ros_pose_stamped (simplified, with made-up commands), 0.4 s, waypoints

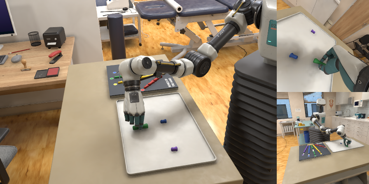R 671 -199 825, 0 -1 -100, 55 83 0, 0, tips 15 35 124, 16 57 125, 6 44 70, -10 40 61, -21 40 55. Base. Camera 1148 429 1458, -52 -68 -52, -77 63 -6
pose: {position: {x: 0.6707, y: -0.1993, z: 0.8253}, orientation: {x: 0.290, y: 0.957, z: -0.003, w: 0.002}}
gripper: {position: 0.0004}
thumb: {thumb_x: 0.0150, thumb_y: 0.0348, thumb_z: 0.1240}
index: {index_x: 0.0163, index_y: 0.0568, index_z: 0.1250}
middle: {middle_x: 0.0064, middle_y: 0.0436, middle_z: 0.0695}
ring: {ring_x: -0.0097, ring_y: 0.0403, ring_z: 0.0612}
little: {little_x: -0.0207, little_y: 0.0399, little_z: 0.0552}
base: {forward: 0.0000, left: 0.0000, turn_left: 0.000}

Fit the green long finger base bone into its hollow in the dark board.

pose: {position: {x: 0.6414, y: -0.2399, z: 0.8590}, orientation: {x: 0.290, y: 0.957, z: -0.003, w: 0.002}}
gripper: {position: 0.0000}
thumb: {thumb_x: 0.0159, thumb_y: 0.0442, thumb_z: 0.1213}
index: {index_x: 0.0180, index_y: 0.0476, index_z: 0.1219}
middle: {middle_x: 0.0065, middle_y: 0.0436, middle_z: 0.0652}
ring: {ring_x: -0.0096, ring_y: 0.0408, ring_z: 0.0578}
little: {little_x: -0.0209, little_y: 0.0403, little_z: 0.0528}
base: {forward: 0.0000, left: -0.0001, turn_left: 0.000}
